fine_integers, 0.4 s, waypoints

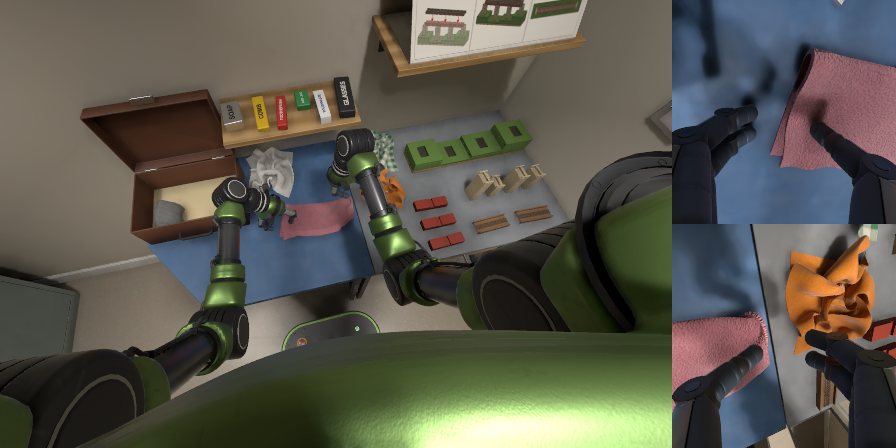R 529 -182 90, -1 -35 -94, -4 -94 35, 40, tips 0 -29 146, 12 28 147, -12 28 147. L 510 75 23, 0 -10 -100, -6 -99 10, 50, tips 0 34 146, 12 -33 147, -12 -34 148. Base. Camera 93 -14 869, 40 -10 -91, -24 -97 0
52887,-18185,9019,27860,-548,-95,3986,0,-2892,14584,1151,2817,14662,-1152,2791,14657,51040,7485,2251,30424,-913,6,5045,0,3390,14550,1152,-3298,14699,-1152,-3432,14751,0,0,0

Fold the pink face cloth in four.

52842,-18192,9026,27860,-549,-92,3959,0,-2867,14580,1152,2858,14664,-1151,2833,14659,51551,5577,2443,30586,-2391,-140,5011,0,3421,14553,1151,-3286,14707,-1152,-3321,14648,0,-2,2
